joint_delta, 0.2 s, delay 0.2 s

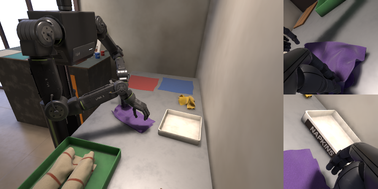R joints 3 9 -35 110 -9 -72 29, 441 -42 869, 4 1 -100, 99 16 4, 34, tips 13 16 104, 18 63 105, 4 63 105, -11 64 102, -23 65 91. L joints 6 50 -59 123 28 -43 2, 290 88 832, 1 -2 -100, -48 88 -3, 0, tips 13 -34 106, 18 -44 106, 5 -42 107, -10 -38 103, -23 -40 92. Torso joints 831. Base. Camera 613 -721 1383, -21 85 -48, 97 26 3

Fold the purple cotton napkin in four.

R527517478483518502521499t500500500i500500500m500500500r500500500l500500500 L499507498506504498498500t503469486i498517493m500510494r500499500l500499500 B500500500
